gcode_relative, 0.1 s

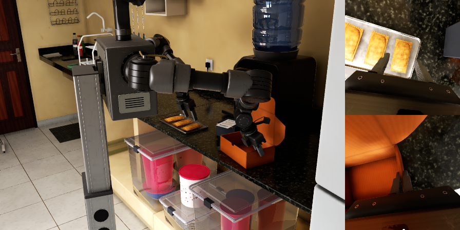R 589 -158 63, 46 5 -88, 12 -99 0, 6. L 451 366 76, 35 13 -93, 35 -94 -1, 67. Camera -165 -1418 749, 26 91 -33, 96 -29 -3

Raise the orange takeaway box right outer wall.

T1 G91 G1 X0.4 Y0.2 Z-0.3 A0.0 B0.0 C0.0 S0.3
